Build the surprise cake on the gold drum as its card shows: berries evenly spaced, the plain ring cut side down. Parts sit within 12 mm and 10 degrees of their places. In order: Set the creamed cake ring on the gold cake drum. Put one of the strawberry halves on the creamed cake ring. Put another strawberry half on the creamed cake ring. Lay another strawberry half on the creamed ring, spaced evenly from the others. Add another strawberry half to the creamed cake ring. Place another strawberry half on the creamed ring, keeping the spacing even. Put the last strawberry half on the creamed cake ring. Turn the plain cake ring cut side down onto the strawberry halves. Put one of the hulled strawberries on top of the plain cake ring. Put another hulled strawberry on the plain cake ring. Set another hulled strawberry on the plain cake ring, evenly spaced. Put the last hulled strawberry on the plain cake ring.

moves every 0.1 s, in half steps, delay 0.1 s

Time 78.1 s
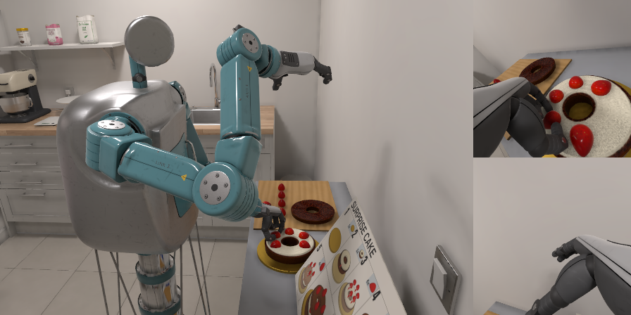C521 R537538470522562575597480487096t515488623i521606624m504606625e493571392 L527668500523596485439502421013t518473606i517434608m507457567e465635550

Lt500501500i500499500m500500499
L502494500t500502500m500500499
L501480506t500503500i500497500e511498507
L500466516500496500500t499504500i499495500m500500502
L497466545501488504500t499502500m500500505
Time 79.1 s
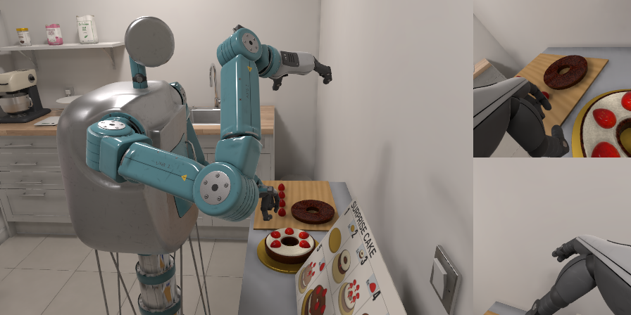C521 R537538470522562575597480487096t515488623i521606624m504606625e493571392 L525661525518598491456499410019t517477606i517429608m507457574e458637558

L495510602504476509500e467504519
L495510602506476510500e473502518
L496510600506476510500e479502518
L496510600504476509500e485500519
L496508598504476509500e491500520
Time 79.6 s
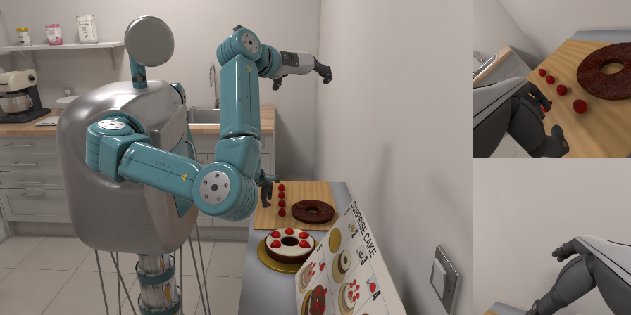C521 R537538470522562575597480487096t515488623i521606624m504606625e493571392 L524663550511599497475499403019t517477606i517429607m507457574e452637562

L496508590504478507500
L497506571503482505500
L498504549503488505500
L500502525501494502500
L500500508
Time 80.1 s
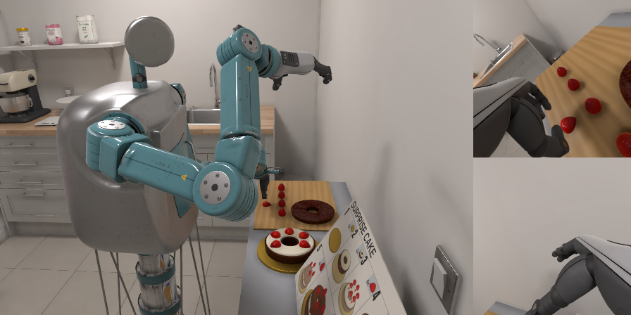C521 R537538470522562575597480487096t515488623i521606624m504606625e493571392 L522665569505600500491500400019t517477606i517429607m507457574e451637567

hold
hold
hold
L500518498
L502538499
L502550499500502500500
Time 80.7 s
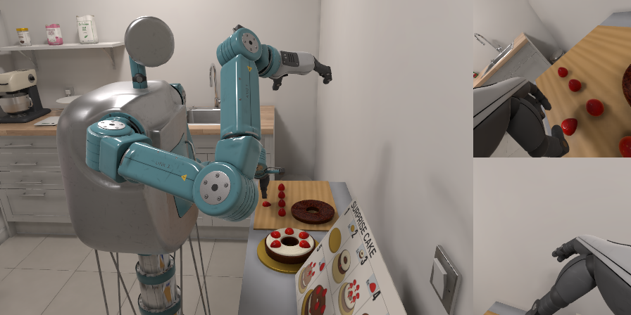C521 R537538470522562575597480487096t515488623i521606624m504606625e493571392 L523666569505600500491500400019t517477606i517429607m507457574e451637567

L502550500
L500542500
L500528500
L500514500
hold
